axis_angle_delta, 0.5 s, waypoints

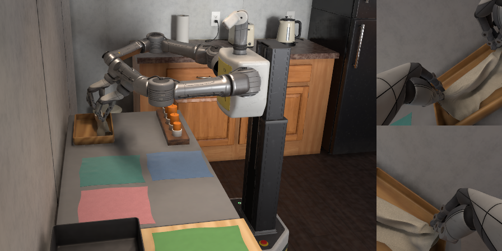R 731 -236 101, 10 0 -99, 99 0 10, 0, tips 19 51 130, 27 55 136, 5 56 133, -11 51 132. L 682 -42 108, 11 0 -99, -99 0 -11, 0, tips 21 -62 131, 26 -75 136, 6 -68 132, -11 -69 131. Base. Camera 728 1896 853, -21 -90 -38, -98 21 3

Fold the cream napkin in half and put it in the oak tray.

right position: 0.5 0.0 -0.5; thumb: 0.3 2.7 -1.6; index: -0.9 -2.5 -1.3; middle: 0.0 -0.7 -0.3; ring: 0.0 0.1 0.0
left position: 1.1 0.0 -0.4; thumb: 0.3 -2.8 -1.8; index: -0.4 2.6 -0.9; middle: 0.0 0.2 -0.1; ring: 0.0 0.0 0.0
base: 0.0 0.0 0.0
